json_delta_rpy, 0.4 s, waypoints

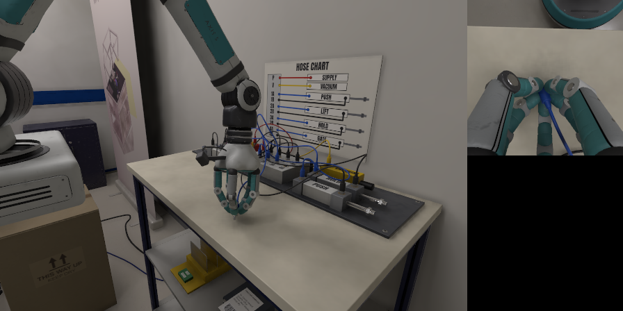R 451 -152 36, -16 -13 -98, 77 60 -20, 12, tips 0 -17 146, 12 -4 147, 7 9 147, -8 10 146, -13 -4 147. Base. Camera 130 -552 324, 59 75 -30, 79 -62 -1

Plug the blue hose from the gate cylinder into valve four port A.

{"arm": {"position": {"x": 14.9, "y": 11.9, "z": 34.6}, "rotation": {"roll": 0.8, "pitch": -0.5, "yaw": -0.5}, "grip": 0.07, "thumb": {"thumb_x": 0.0, "thumb_y": 21.6, "thumb_z": -14.3}, "index": {"index_x": -33.3, "index_y": 10.1, "index_z": -29.2}, "middle": {"middle_x": -18.4, "middle_y": -25.5, "middle_z": -25.3}, "ring": {"ring_x": 18.3, "ring_y": -24.5, "ring_z": -23.4}, "little": {"little_x": 34.3, "little_y": 9.9, "little_z": -29.2}}, "base": {"forward": 0.1, "left": 0.0, "turn_left": 0.0}}
